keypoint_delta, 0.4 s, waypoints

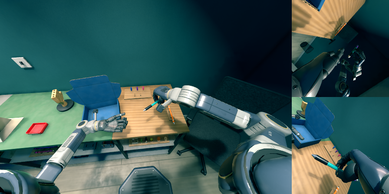R 70 444 369, -6 97 22, -54 -22 81, 7, tips 15 34 124, 24 55 126, 7 57 125, -10 43 56, -22 42 51. L -142 471 270, 67 -74 -5, -74 -66 -14, 0, tips 65 -95 80, 23 -80 105, 4 -84 111, -13 -78 106, -31 -68 91. Base. Head -5 48. Camera 1483, 0 74 67, 100 0 0

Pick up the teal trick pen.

R473484484482495524479496501t501512497i499494498m499496498r500499500l501499501 L573506540500500501500500501t501499499i500500500m500500500r500500500 B500500500 E500500
